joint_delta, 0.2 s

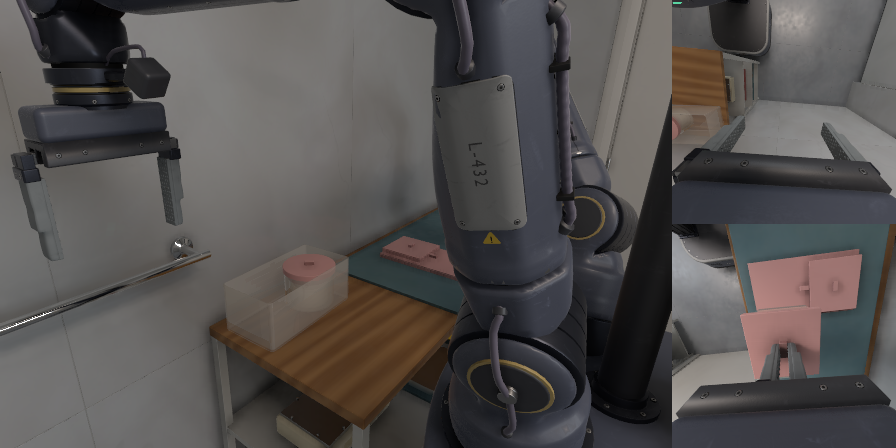R joints 12 32 -50 72 14 69 35, 401 -577 224, 1 1 -100, 100 -3 1, 11. L joints 11 7 -2 80 -19 89 -14, 405 397 387, 0 0 -100, 0 100 0, 110. Torso joints 575. Base. Camera -13 567 534, 59 -73 -34, -78 -63 0

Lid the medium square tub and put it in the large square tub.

R576498507456510526439489 B500500500
